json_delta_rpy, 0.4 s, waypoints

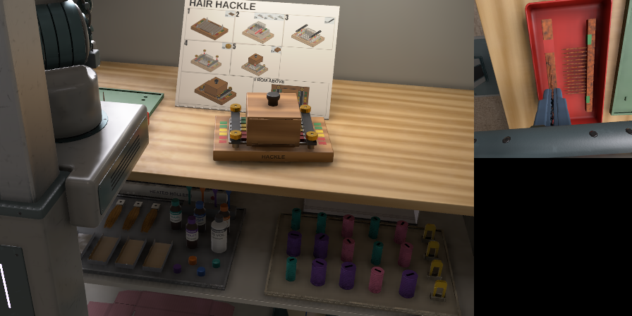R 394 101 113, -1 -1 -100, 100 1 -1, 2. Base. Camera -883 -466 716, 86 13 -49, 16 -99 2

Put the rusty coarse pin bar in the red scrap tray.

{"arm": {"position": {"x": -1.2, "y": 0.7, "z": -15.5}, "rotation": {"roll": 0.0, "pitch": 0.0, "yaw": -0.2}, "grip": 0.00}}
